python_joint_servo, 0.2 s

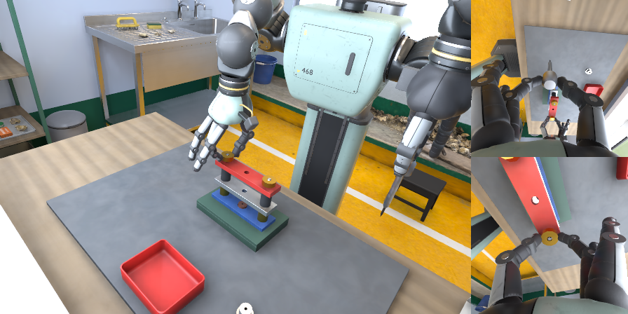R joints 144 0 -144 102 -28 44 -148, 520 -43 165, 0 -1 -100, 92 -38 0, 24, tips 0 -22 145, 23 87 141, 0 20 147, -23 78 145. L joints 152 33 -140 98 -76 46 -48, 514 290 295, 0 -1 -100, 99 -10 1, 20, tips 0 20 145, 23 -78 145, 0 -17 146, -23 -78 145. Torso joints 674. Base. Camera 997 300 532, -70 -47 -54, -60 80 8
right.servo_j([2.507, -0.007, -2.520, 1.778, -0.496, 0.762, -2.580])
right.gripper.move(0.024)
right.move_thumb(0.000, -0.022, 0.145)
right.move_index(0.023, 0.087, 0.141)
right.move_middle(0.000, 0.020, 0.147)
right.move_ring(-0.023, 0.078, 0.145)
left.servo_j([2.656, 0.584, -2.443, 1.718, -1.332, 0.808, -0.830])
left.gripper.move(0.020)
left.move_thumb(0.000, 0.020, 0.145)
left.move_index(0.023, -0.078, 0.145)
left.move_middle(0.000, -0.017, 0.146)
left.move_ring(-0.023, -0.078, 0.145)
torso.move(0.674)
base.move(0.000, 0.000, 0.000)

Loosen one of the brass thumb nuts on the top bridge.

right.servo_j([2.429, 0.068, -2.396, 1.754, -0.703, 0.727, -2.453])
right.gripper.move(0.025)
right.move_thumb(0.000, -0.023, 0.145)
right.move_middle(0.000, 0.021, 0.147)
right.move_ring(-0.023, 0.077, 0.145)
left.servo_j([2.654, 0.581, -2.442, 1.716, -1.332, 0.810, -0.830])
left.gripper.move(0.005)
left.move_thumb(0.000, 0.007, 0.140)
left.move_index(0.023, -0.079, 0.145)
left.move_middle(0.000, 0.001, 0.139)
left.move_ring(-0.023, -0.079, 0.145)
